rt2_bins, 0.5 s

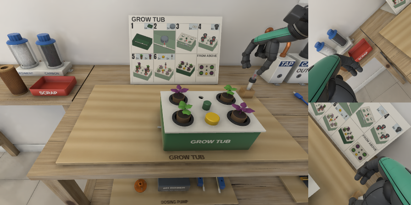R 597 -384 171, 0 1 -100, 96 27 0, 35, tips 15 22 124, 24 72 125, 6 72 125, -10 40 66, -21 39 60. L 458 381 232, 0 1 -100, -99 17 0, 68, tips 15 -5 124, 24 -88 126, 6 -88 125, -10 -40 66, -22 -39 59. Base. Head -6 29. Camera 173 -9 391, 77 -9 -63, -10 -100 2

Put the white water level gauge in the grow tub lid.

0 169 79 120 128 128 106 162 128 128 128 128 128 128 128 128 128 128 128 128 128 128 128 128 128 128 128 128 128 75 128 128 128 128 128 128 128 128 128 128 128 128 128 128 128 128 128 128 128 128
